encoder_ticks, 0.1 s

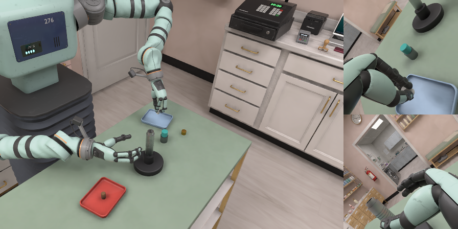R joints 13 10 -22 102 -152 19 -113, 511 -19 122, 34 94 0, 94 -34 0, 52, tips 12 6 105, 18 72 105, 3 71 105. L joints 60 80 -79 130 51 -58 84, 411 231 64, 0 0 -100, -95 30 0, 3, tips 12 -28 105, 20 -40 105, 5 -48 106. Torso joints 312. Base. Camera 887 -429 664, -42 68 -61, 80 59 10
2191,2163,1802,3209,313,2268,760,52,12,6,105,18,72,105,3,71,105,2726,2954,1151,3528,2634,1388,3006,3,12,-28,105,20,-40,105,5,-48,106,312,0,0,2048

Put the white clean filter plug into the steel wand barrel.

2192,2163,1802,3208,313,2268,760,52,12,6,105,18,72,105,3,70,105,2798,2936,1153,3504,2735,1425,2879,0,14,-34,103,20,-42,105,5,-44,104,312,0,0,2048
